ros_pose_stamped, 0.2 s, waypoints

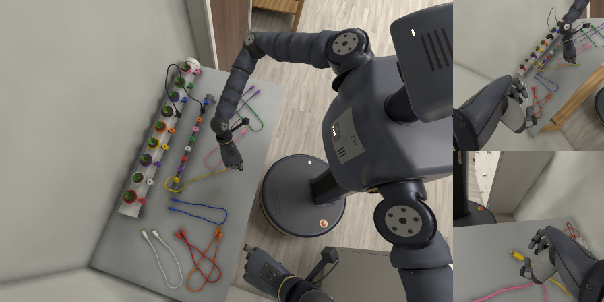R 411 -93 56, 0 0 -100, -30 95 0, 11, tips 17 29 106, 18 65 108, 6 44 74, -10 40 66, -22 39 59. L 381 282 401, 0 0 -100, -77 64 0, 11, tips 17 -29 106, 17 -66 108, 6 -43 74, -10 -40 66, -22 -39 60. Base. Camera 429 223 1106, 2 -33 -94, -99 11 -5
right_pose: {position: {x: 0.4107, y: -0.0934, z: 0.0557}, orientation: {x: 0.151, y: -0.988, z: 0.000, w: 0.002}}
right_gripper: {position: 0.0109}
right_thumb: {thumb_x: 0.0175, thumb_y: 0.0286, thumb_z: 0.1064}
right_index: {index_x: 0.0178, index_y: 0.0655, index_z: 0.1077}
right_middle: {middle_x: 0.0064, middle_y: 0.0435, middle_z: 0.0741}
right_ring: {ring_x: -0.0099, ring_y: 0.0400, ring_z: 0.0661}
right_little: {little_x: -0.0218, little_y: 0.0391, little_z: 0.0592}
left_pose: {position: {x: 0.3810, y: 0.2818, z: 0.4012}, orientation: {x: -0.423, y: 0.906, z: 0.000, w: 0.000}}
left_gripper: {position: 0.0111}
left_thumb: {thumb_x: 0.0173, thumb_y: -0.0286, thumb_z: 0.1063}
left_index: {index_x: 0.0174, index_y: -0.0659, index_z: 0.1076}
left_middle: {middle_x: 0.0062, middle_y: -0.0435, middle_z: 0.0742}
left_ring: {ring_x: -0.0099, ring_y: -0.0400, ring_z: 0.0656}
left_little: {little_x: -0.0217, little_y: -0.0390, little_z: 0.0598}
base: {forward: 0.0000, left: 0.0000, turn_left: 0.000}

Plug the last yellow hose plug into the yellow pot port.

right_pose: {position: {x: 0.4156, y: -0.0880, z: 0.0325}, orientation: {x: 0.164, y: -0.986, z: 0.000, w: 0.002}}
right_gripper: {position: 0.0107}
right_thumb: {thumb_x: 0.0175, thumb_y: 0.0284, thumb_z: 0.1064}
right_index: {index_x: 0.0178, index_y: 0.0655, index_z: 0.1076}
right_middle: {middle_x: 0.0063, middle_y: 0.0437, middle_z: 0.0735}
right_ring: {ring_x: -0.0099, ring_y: 0.0405, ring_z: 0.0653}
right_little: {little_x: -0.0216, little_y: 0.0390, little_z: 0.0593}
left_pose: {position: {x: 0.3809, y: 0.2817, z: 0.4013}, orientation: {x: -0.423, y: 0.906, z: 0.000, w: 0.001}}
left_thumb: {thumb_x: 0.0173, thumb_y: -0.0285, thumb_z: 0.1063}
left_index: {index_x: 0.0173, index_y: -0.0662, index_z: 0.1076}
left_middle: {middle_x: 0.0064, middle_y: -0.0434, middle_z: 0.0747}
left_ring: {ring_x: -0.0100, ring_y: -0.0401, ring_z: 0.0657}
left_little: {little_x: -0.0214, little_y: -0.0390, little_z: 0.0601}
base: {forward: -0.0001, left: 0.0000, turn_left: 0.000}
